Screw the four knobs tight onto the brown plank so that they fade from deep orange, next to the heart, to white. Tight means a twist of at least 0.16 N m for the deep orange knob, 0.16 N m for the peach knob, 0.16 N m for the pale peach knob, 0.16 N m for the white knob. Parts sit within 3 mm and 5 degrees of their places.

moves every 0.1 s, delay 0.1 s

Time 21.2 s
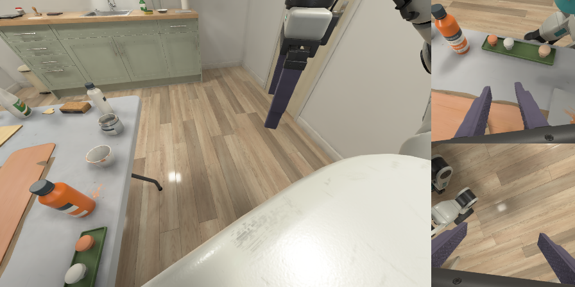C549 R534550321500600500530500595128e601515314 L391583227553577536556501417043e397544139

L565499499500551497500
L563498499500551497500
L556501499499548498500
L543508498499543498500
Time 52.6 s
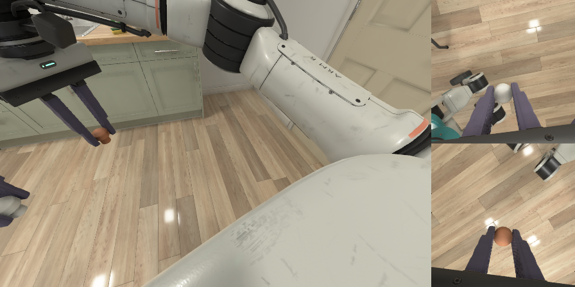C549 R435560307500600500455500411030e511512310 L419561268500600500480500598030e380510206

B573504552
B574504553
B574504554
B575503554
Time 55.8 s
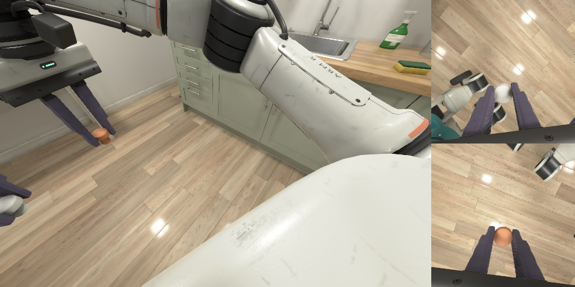C549 R435561307500600500455500411030e508512313 L419561268501600500480500598030e379510207

hold
R500500501
hold
hold
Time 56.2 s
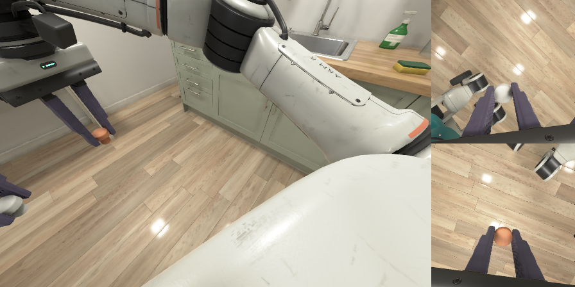C549 R435561307500600500455500411030e508512313 L419561268500600500480500598030e378510207

hold
B501500501
B504500503
B510500507
B516500511
B522500515
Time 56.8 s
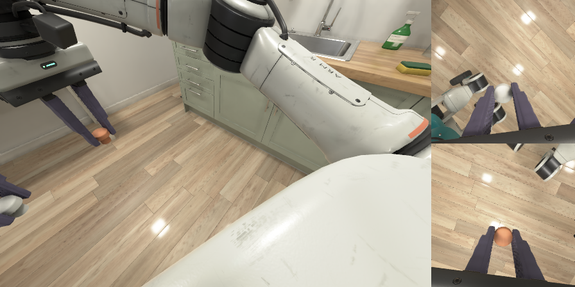C549 R435560307500600500455500411030e508512313 L419561268500600500480500598030e378510207

B527501519
B532501523
B536501526
R499500500 B541501530
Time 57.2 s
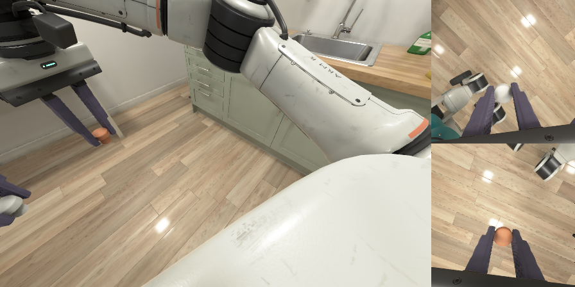C549 R435560307500600500455500411030e508512313 L419561268500600500480500598030e378510207

B546501533
B550501536
B554502539
L500500499 B558503541
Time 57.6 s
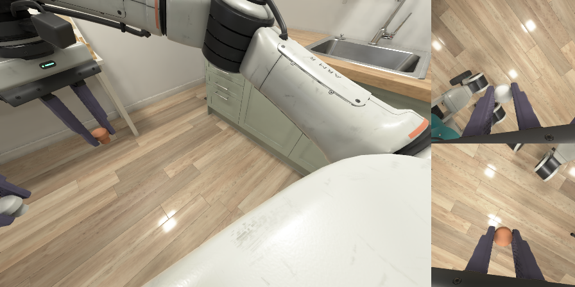C549 R435560307500600500455500411030e507512313 L419561268500600500480500598030e378510207

B561503543
L499500500 B564502546
B566503548
B569503549
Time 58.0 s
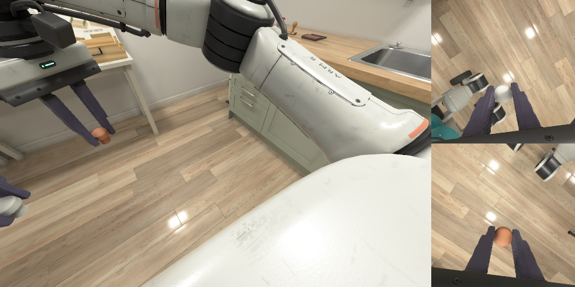C549 R435560307500600500455500411030e507512313 L419561268500600500480500598030e378510207

B571503551
B572503552
B572504552
B573504552
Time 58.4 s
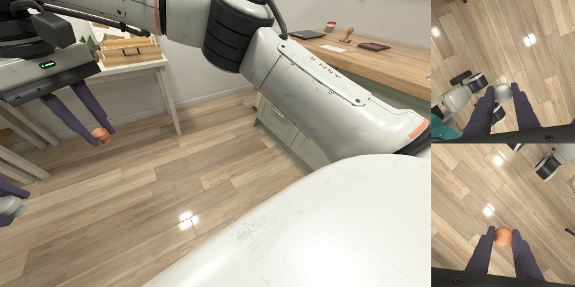C549 R435560307500600500455500411030e507512313 L419561268500600500480500598030e378510206

B574504553
B574503553
B572503552
R500500499 B571503551
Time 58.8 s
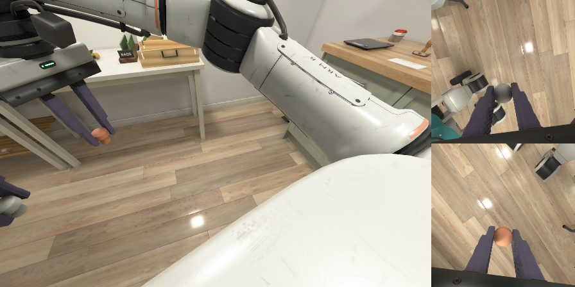C549 R435561307500600500455500411030e507512313 L419561268501600500480500598030e378510206

B570504550
B568503549
B565503547
B563503545
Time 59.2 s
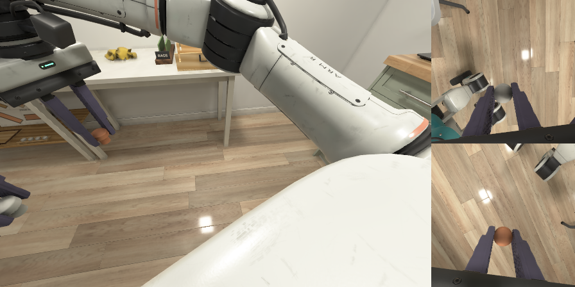C549 R435561307500600500455500411030e508512313 L419561268501600500480500598030e378510206

B560503543
B556502540
B552501538
B548501535
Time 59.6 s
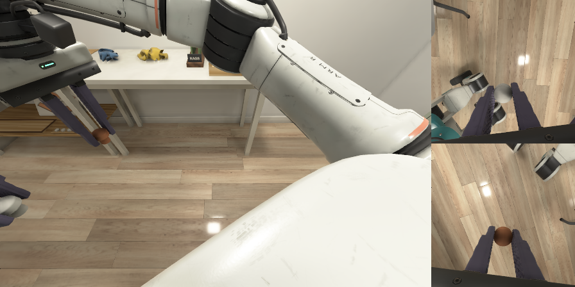C549 R435561307500600500455500411030e508512313 L419561268501600500480500598030e378510206

B544501532
B539501528
B534501524
B530501521
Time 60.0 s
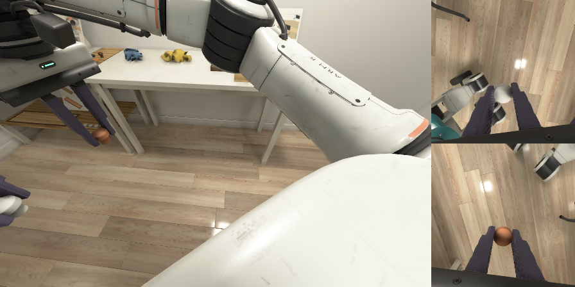C549 R435561307500600500455500411030e508512313 L419561268501600500480500598030e378510206

B525500518
R501500501 L501500501 B519500514
B513500509
B507500505
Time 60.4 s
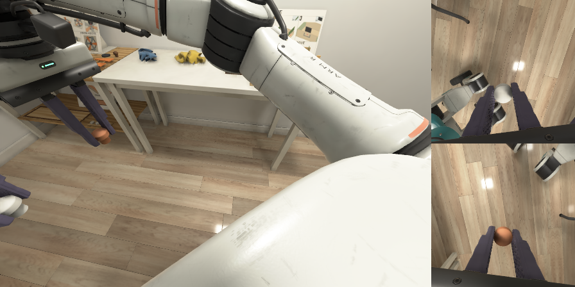C549 R435561307500600500455500411030e508512313 L419561268501600500480500598030e379510207

B503500503
L500500499 B504500505
B510500510
B517500517
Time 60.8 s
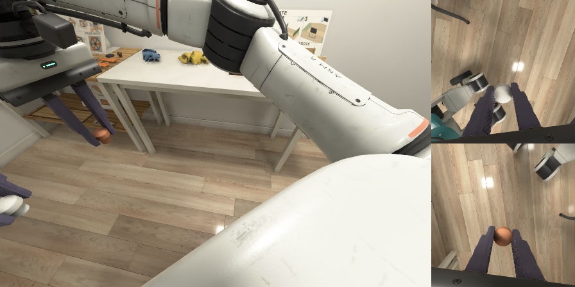C549 R435560307500600500455500411030e508512313 L419561268500600500480500598030e378510207

B524501524
R499500500 B529501531
L499500500 B535501537
B540501542
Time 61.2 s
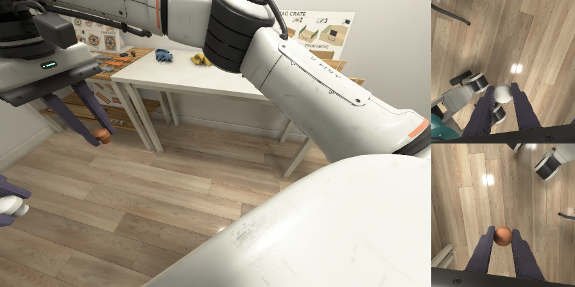C549 R435561307500600500455500411030e508512313 L419561268500600500480500598030e378510207

B545502547
B550503553
R499500499 B555503558
B559503562
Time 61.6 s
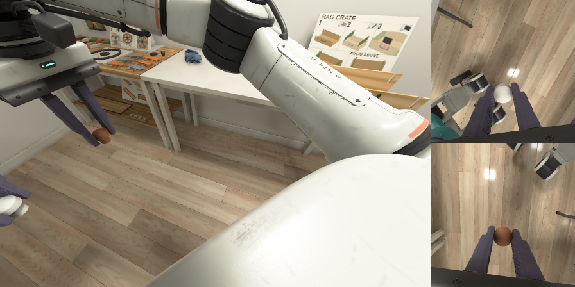C549 R435560307500600500455500411030e507512313 L419561268500600500480500598030e378510207

L500500499 B562504565
B565504569
B567504572
B569505574
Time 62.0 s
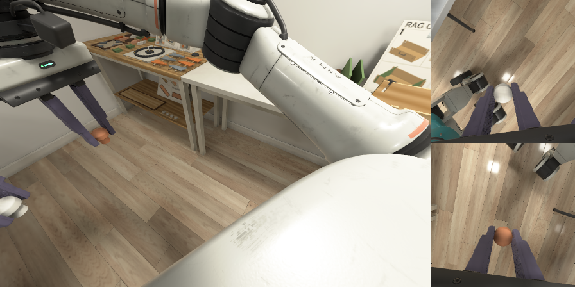C549 R435560307500600500455500411030e507512313 L419561268500600500480500598030e378510207

B571505575
B572505577
B573505577
B573505577
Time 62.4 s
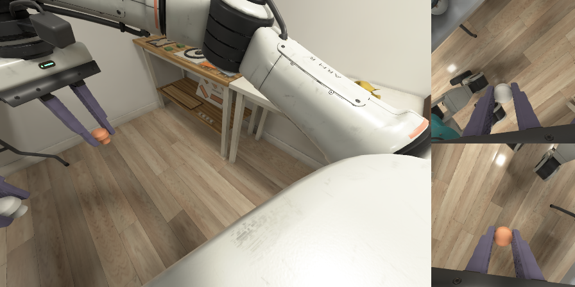C549 R435560307500600500455500411030e507512313 L419561268500600500480500598030e378510206

B572505576
B570505575
B568505573
B566505571
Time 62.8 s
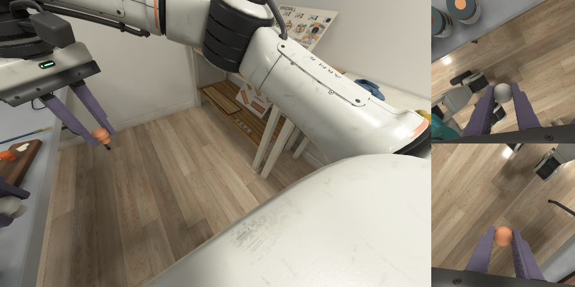C549 R435560307500600500455500411030e507512313 L419561268501600500480500598030e378510206

B564504568
B561503564
L500500500 B557503560
B552503555
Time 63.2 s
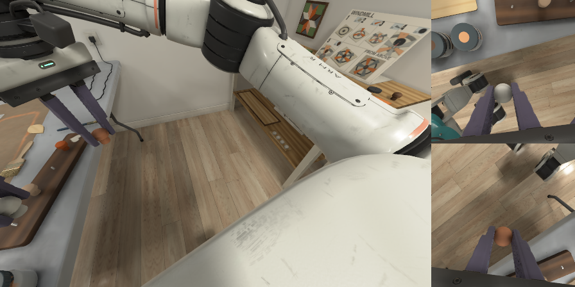C549 R435561307500600500455500411030e507512313 L419561268501600500480500598030e378510206

B548502551
B543502546
B538501540
L500500500 B532501534
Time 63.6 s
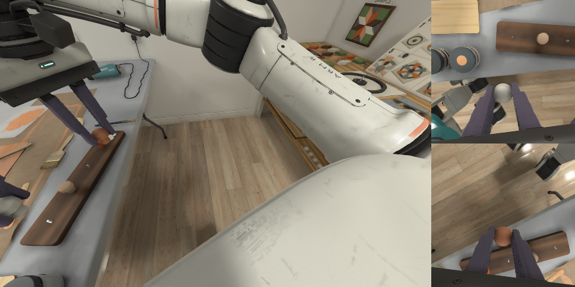C549 R435561307500600500455500411030e507512313 L419561268501600500480500598030e378510206

R501500500 B526501528
B520500521
B514500514
L501499500 B507500508
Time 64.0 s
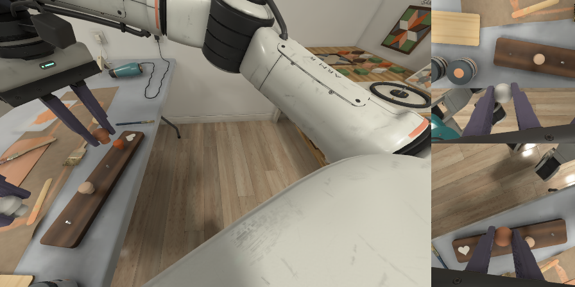C549 R435561307500600500455500411030e508512313 L419561268501600500480500598030e379510207

R501499500 B502500506
R501499500 B502500514
B504500530
R498501500 L499501500 B507500546
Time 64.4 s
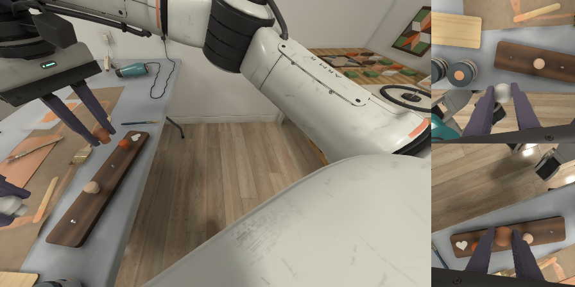C549 R435560307500600500455500411030e507512313 L419561268500600500480500598030e378510207

B508500558
R499500499 B509501565
L500500499 B510501567
B509500565
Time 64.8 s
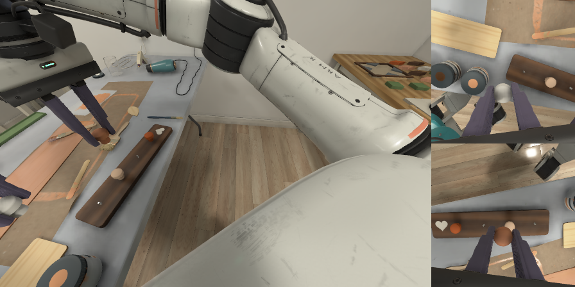C549 R435561307500600500455500411030e507512313 L419561268500600500480500598030e378510207

B508500558
B506500547
B505500532
R501500501 L500500501 B502500516
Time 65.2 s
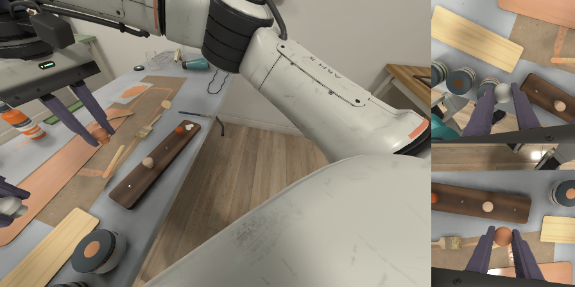C549 R435561307500600500455500411030e507512313 L419561268501600500480500598030e378510206

R502500501 L501500502
hold
hold
hold
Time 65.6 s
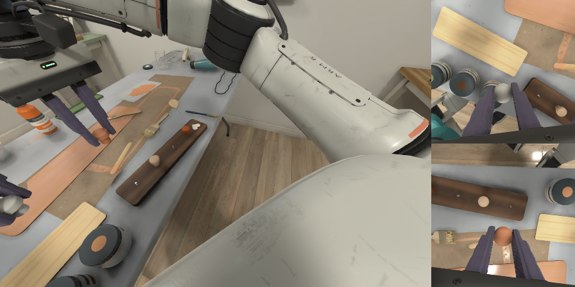C549 R435561307500600500455500411030e508512313 L419561268500600500480500598030e378510207

hold
R507505508500502500500 L506505509500501500500
R515511517500503500500 L512512519
R524519528499505500500 L520519530500502500500
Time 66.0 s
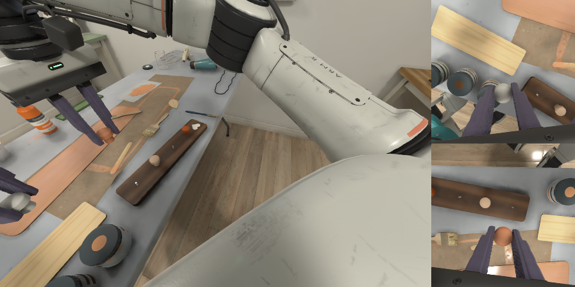C549 R437562310500600500454500411030e509513315 L421562271500600500481500598030e379510209

R530523535499507500500 L525523537500504500500
R533525539500507500500 L527525542500504500500
R534526540500507500500 L528526543501504500500
R533527537500508499500 L527527541502504500500
